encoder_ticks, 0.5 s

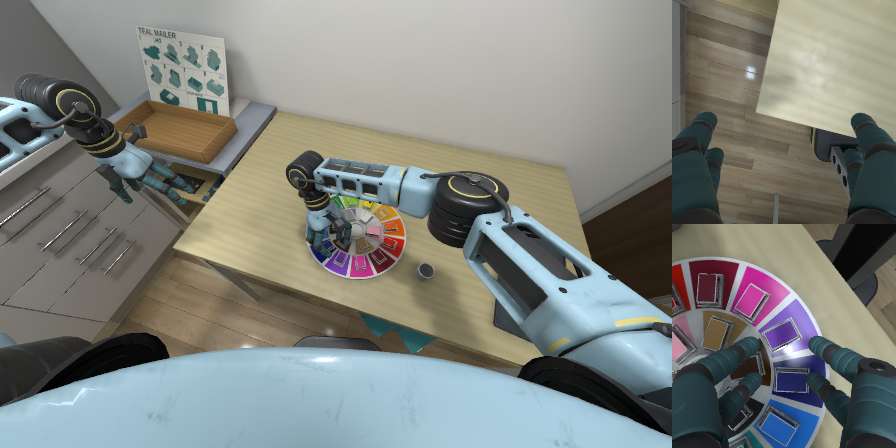R joints 73 -6 -96 60 -91 100 118, 395 26 63, -32 -27 -91, -64 77 0, 42, tips 19 -29 131, 19 29 131, -19 29 131, -19 -29 131. L joints 107 81 -108 99 -88 88 -73, 439 445 195, 0 0 -100, 0 -100 0, 112, tips 19 66 131, 19 -66 131, -19 -66 131, -19 66 131. Torso joints 678. Base. Camera 122 7 611, 52 2 -85, 5 -100 0
2879,1982,956,2732,1009,3188,3393,42,19,-29,131,19,29,131,-19,29,131,-19,-29,131,3265,2973,818,3170,1049,3053,1215,112,19,66,131,19,-66,131,-19,-66,131,-19,66,131,678,0,0,2048

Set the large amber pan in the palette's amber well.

2945,2268,909,3132,956,3206,3240,41,19,-29,131,19,29,132,-19,29,131,-19,-28,131,3265,2974,818,3170,1049,3053,1215,112,19,66,131,19,-66,131,-19,-66,131,-19,66,131,678,0,0,2048
